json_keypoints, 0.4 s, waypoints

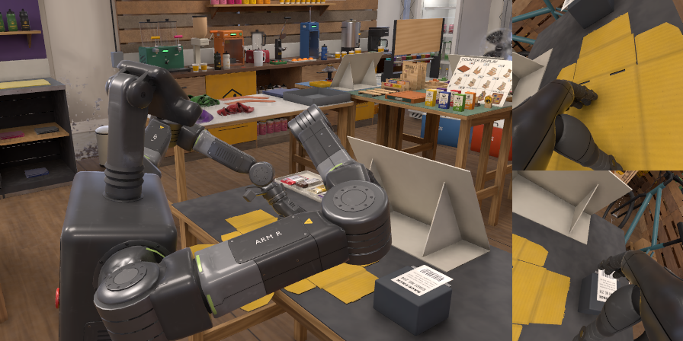R 523 72 224, 0 0 -100, 100 0 0, 96, tips 15 -12 123, 21 106 124, 4 106 125, -13 107 122, -28 104 102. L 480 302 16, 1 -1 -100, -67 74 -2, 96, tips 15 11 123, 21 -104 125, 4 -103 125, -13 -105 122, -28 -103 103. Base. Camera 57 -793 643, 26 91 -32, 96 -28 -2
{"right": {"points": [522.9, 72.4, 343.6, 464.6, 72.3, 223.7, 580.6, 72.1, 223.4], "thumb": [14.9, -12.0, 123.1], "index": [21.1, 105.6, 124.2], "middle": [3.9, 106.3, 125.3], "ring": [-12.6, 106.7, 121.6], "little": [-28.2, 104.3, 102.2]}, "left": {"points": [478.3, 303.0, 135.8, 441.1, 345.0, 14.9, 519.0, 259.1, 16.7], "thumb": [15.3, 10.8, 123.5], "index": [21.1, -104.2, 124.7], "middle": [4.5, -103.3, 124.7], "ring": [-12.5, -104.9, 121.6], "little": [-28.2, -103.1, 102.9]}, "base": [0.0, 0.0, 0.000]}

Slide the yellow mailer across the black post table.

{"right": {"points": [523.3, 72.5, 343.4, 465.1, 72.4, 223.5, 581.1, 72.3, 223.3]}, "left": {"points": [455.7, 335.2, 130.7, 408.0, 369.1, 11.1, 502.3, 302.2, 10.4], "thumb": [15.1, 11.0, 124.0], "index": [21.1, -104.3, 125.0], "middle": [3.0, -104.0, 126.3], "little": [-28.1, -103.4, 103.2]}}
